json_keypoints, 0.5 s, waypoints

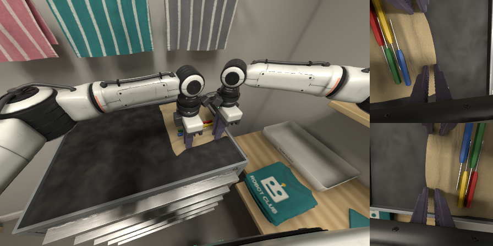R 459 -188 974, 0 0 -100, 99 14 0, 13. L 431 -62 974, 0 0 -100, -99 -15 0, 12. Base. Head -8 45. Camera 150 -11 1373, 70 -10 -71, -14 -99 0
{"right": {"points": [458.7, -187.7, 1093.6, 442.7, -190.1, 973.5, 475.2, -185.4, 973.6]}, "left": {"points": [431.2, -61.7, 1093.6, 415.4, -64.5, 973.6, 447.0, -59.8, 973.6]}, "base": [0.0, 0.0, 0.000], "head": [-0.139, 0.787]}

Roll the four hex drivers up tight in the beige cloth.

{"right": {"points": [461.6, -187.7, 1091.6, 451.3, -189.3, 971.6, 472.6, -186.2, 971.6]}, "left": {"points": [434.1, -61.3, 1091.6, 420.3, -63.6, 971.6, 448.0, -59.5, 971.6]}, "base": [0.2, 0.0, 0.001], "head": [-0.139, 0.784]}
